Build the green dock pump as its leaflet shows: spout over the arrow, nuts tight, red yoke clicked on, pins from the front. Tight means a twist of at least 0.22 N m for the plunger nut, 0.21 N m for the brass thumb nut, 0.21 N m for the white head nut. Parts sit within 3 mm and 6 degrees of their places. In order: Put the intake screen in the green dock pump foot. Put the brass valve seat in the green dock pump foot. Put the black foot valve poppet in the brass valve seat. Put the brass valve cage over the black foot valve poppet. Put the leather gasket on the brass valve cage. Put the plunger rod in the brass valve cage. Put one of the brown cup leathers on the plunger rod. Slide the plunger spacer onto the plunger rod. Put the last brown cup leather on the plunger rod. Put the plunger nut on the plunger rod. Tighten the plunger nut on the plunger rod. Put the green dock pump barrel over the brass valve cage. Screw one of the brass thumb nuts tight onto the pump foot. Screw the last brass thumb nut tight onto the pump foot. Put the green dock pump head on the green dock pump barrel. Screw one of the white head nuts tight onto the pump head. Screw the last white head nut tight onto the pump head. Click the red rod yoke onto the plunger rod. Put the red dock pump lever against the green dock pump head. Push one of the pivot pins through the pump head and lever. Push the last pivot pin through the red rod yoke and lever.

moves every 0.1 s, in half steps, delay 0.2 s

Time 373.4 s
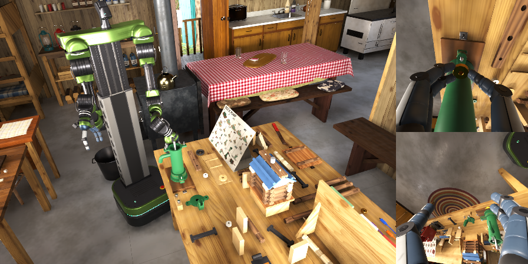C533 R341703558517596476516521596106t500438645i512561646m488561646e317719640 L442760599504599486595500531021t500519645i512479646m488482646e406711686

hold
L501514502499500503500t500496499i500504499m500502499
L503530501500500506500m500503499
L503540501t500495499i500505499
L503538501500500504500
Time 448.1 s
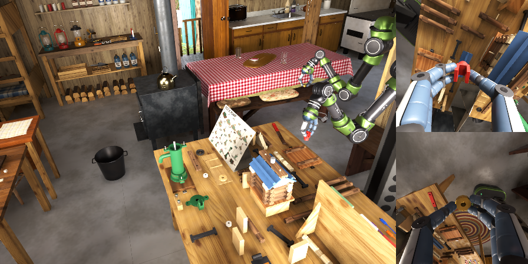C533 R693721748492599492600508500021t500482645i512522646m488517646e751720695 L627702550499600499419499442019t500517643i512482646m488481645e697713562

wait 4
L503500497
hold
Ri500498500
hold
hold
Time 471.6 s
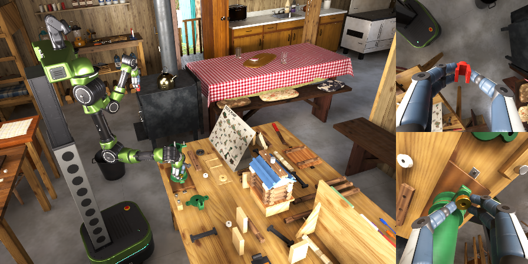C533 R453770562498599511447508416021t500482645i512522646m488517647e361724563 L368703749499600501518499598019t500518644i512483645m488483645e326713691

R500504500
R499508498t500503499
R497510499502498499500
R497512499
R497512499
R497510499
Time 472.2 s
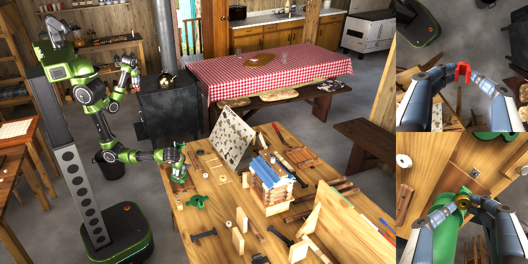C533 R453772562498599511447508416021t500482645i512522646m488517647e362724563 L368703749499600501518499598019t500518644i512483645m488483645e326713691

Rt500504499i500497500
R497506499t500505499
hold
Rt500504499
Rm500499500
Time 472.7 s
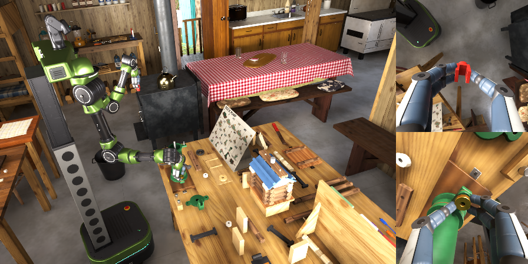C533 R453773562498599511448509415020t500482645i512522646m488516646e362724563 L368703749499600501518499598019t500518644i512483645m488483645e326713691

Rt500502500i500498500 Lm500520491
R501504497498502505500t500501500i500499500m500499500
R504506494493502515500t500501500i500499500m500500499
R497504491491502521500t500499500i500501500m500502500
R475502484t500498500i500503500m500504500
R470502477t500497500
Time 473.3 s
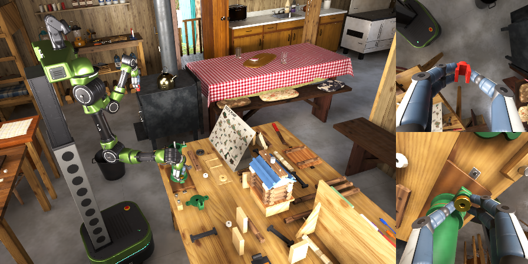C533 R453774562494599510447505415021t500481646i512522646m488516646e363724563 L368703749499600501518499598019t500518644i512483645m488483645e326713691

R481502473i500501500m500503500
R503504473t500504499i500498500
R524504474t500508498
R537504484t500512497
R539504501t500514497
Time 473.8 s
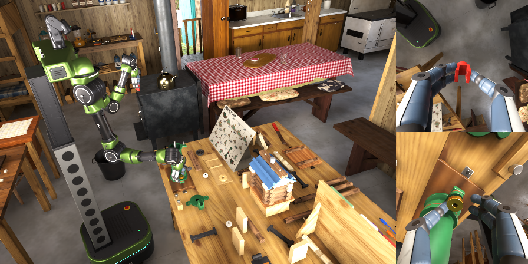C533 R451773559489599508447501415036t500469647i512523646m488520646e364723562 L368703750499600501518499598019t500518644i512483645m488483645e326713691

R533504520t500515496
R525500533t500511497
R512498538t500507498
R494496536t500498501
R477498534t500494502m500490498
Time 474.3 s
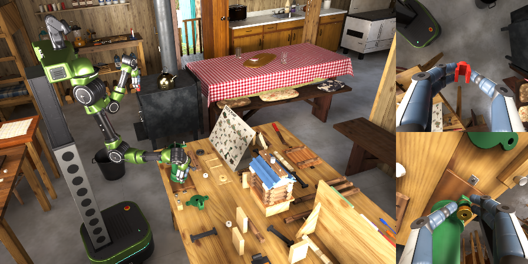C533 R458774560488599507446500416023t500484643i512522646m488526647e370722561 L368702749499600501518499598019t500518644i512483645m488483645e326713691

R462498529m500485497
R457498516t500496501m500482496
R457498495i500494498m500483496
R462498478i500490498m500487497
R468498465i500491498m500499500
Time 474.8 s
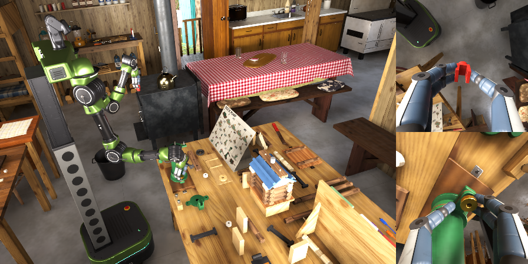C533 R453774565489599507447500415029t500479645i512529648m488520646e366723563 L368702749499600501518499598019t500518644i512483645m488483645e326713691

R476500464i500493498m500505501
R493500464t500507499i500498500m500507502
R511502466t500513497i500501500
R527500471t500517497i500503501
R533502486t500519496
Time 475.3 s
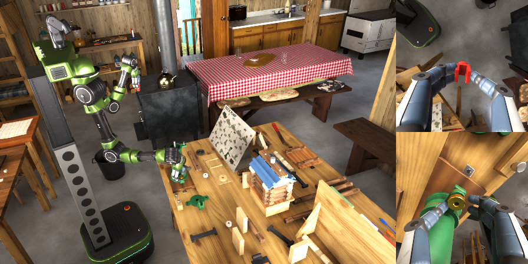C533 R451774560489599508446501416036t500466647i512520646m488518646e363724563 L368703750499600501517499598019t500518644i512483645m488483645e326713692

R536500506t500519495
R532500522t500519495
R525498533t500515495
R513496536500500500500
R494498534t500501500m500496499
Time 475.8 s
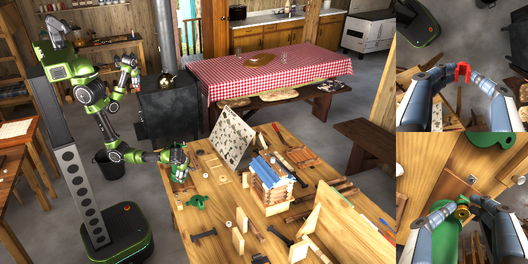C533 R457774559488599507446500416021t500484643i512522646m488521647e370723561 L368703749499600501518499598019t500518644i512483645m488483645e326713691

R478498532t500492503m500491498
R462500529t500490504m500485497
R457498516t500491503m500483497
R458498496i500494499m500483496
R461498476i500490498m500489496
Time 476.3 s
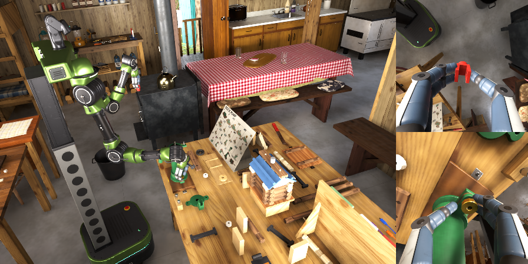C533 R455774564488599507447499415029t500481644i512529647m488526648e368723562 L368702749499600501518499598019t500518644i512483645m488483645e326713691

R466498466i500490498m500500499
R475500462t500502499i500492498m500505502
R491500465t500507498i500497499m500506502
R512500468t500513497i500501500
R527500471t500518497i500503501m500502501
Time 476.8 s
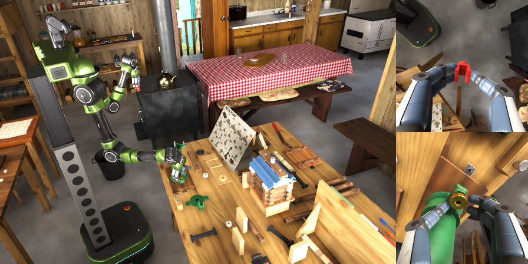C533 R451774561489599508446501416035t500466647i512519646m488517645e363724563 L368703750499600501517499598019t500518644i512483645m488483645e326713692

R535502485t500519496
R536500504t500519495m500501500
R532500522t500519495
R525498533t500515496
R511498536
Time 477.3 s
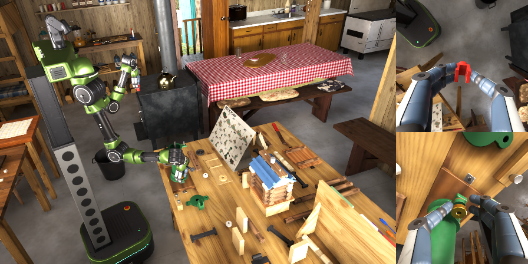C533 R456774558488599507446500416025t500478645i512522646m488520646e369723561 L368703749499600501518499598019t500518644i512483645m488483645e326713691

R494498536t500501500
R476500532t500492502m500491498
R462500529t500490503m500486498
R457500516t500491503m500483497
R458498496t500495501i500493498m500484496
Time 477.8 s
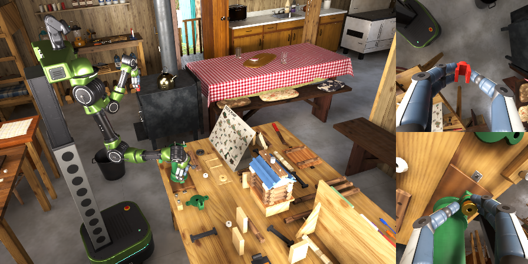C533 R456774563488599507447499416026t500485643i512526647m488531648e370723562 L368702749499600501518499598019t500518644i512483645m488483645e326713691

R462498478i500490498m500489497
R466498466i500490497m500501500
R475500462i500492498m500505502
R493500464t500507499i500497499m500506502
R512500468t500513498i500501501
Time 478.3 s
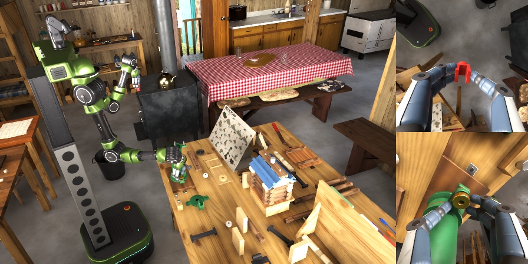C533 R451774562489599507446500416032t500469646i512521646m488515645e363724563 L368703750499600501517499598019t500518644i512483645m488483645e326713692

R527500471t500517497i500503501
R535502485t500519496
R536500504t500519495
R532500522t500519495
R525500533t500515496
